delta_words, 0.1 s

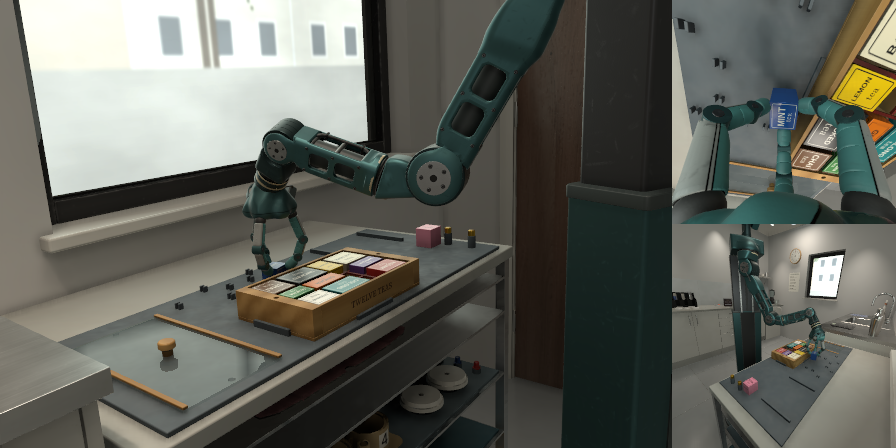R -134 315 1062, 0 100 0, 63 0 -78, 36, tips 0 -26 152, 23 13 152, -23 13 151. Base. Camera 381, -1 22 97, 100 6 0

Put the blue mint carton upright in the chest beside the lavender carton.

R right 1 up 31 cw 1 close 15t500507498i493495497m506496498 B500500500
